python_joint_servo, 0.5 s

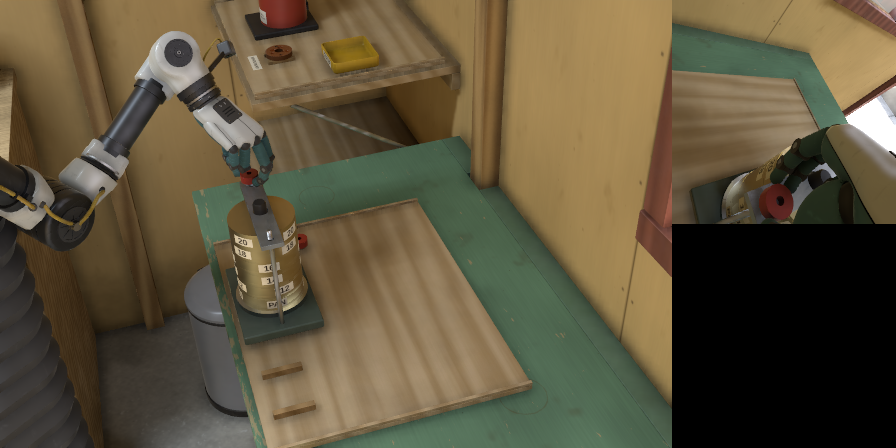R joints 26 -5 95 -45 -111 66, 460 -305 1031, 0 0 -100, 9 -100 0, 29, tips 15 24 124, 24 68 125, 7 68 126, -10 41 58, -22 39 52. Torso joints 452. Base. Camera -370 -1209 1820, 60 53 -60, 62 -79 -7
arm.servo_j([0.456, -0.085, 1.662, -0.792, -1.944, 1.150])
arm.gripper.move(0.029)
arm.move_thumb(0.015, 0.024, 0.124)
arm.move_index(0.024, 0.068, 0.125)
arm.move_middle(0.007, 0.068, 0.126)
arm.move_ring(-0.010, 0.041, 0.058)
arm.move_little(-0.022, 0.039, 0.052)
torso.move(0.452)
base.move(0.000, 0.000, 0.000)

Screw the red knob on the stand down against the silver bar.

arm.servo_j([0.340, -0.033, 1.882, -0.570, -1.784, 0.727])
arm.move_thumb(0.015, 0.025, 0.124)
arm.move_index(0.023, 0.069, 0.125)
arm.move_middle(0.007, 0.070, 0.126)
arm.move_ring(-0.010, 0.041, 0.062)
arm.move_little(-0.021, 0.039, 0.058)
